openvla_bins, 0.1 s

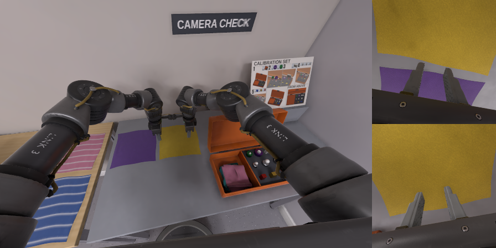R 14 57 787, 0 69 72, -14 -71 69, 36. L -164 74 770, 1 70 72, 14 71 -69, 35. Base. Head -5 46. Camera 661, 0 -69 -72

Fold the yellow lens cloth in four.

133 132 133 128 128 128 85 133 132 133 128 128 128 81 128 128 128 128 128
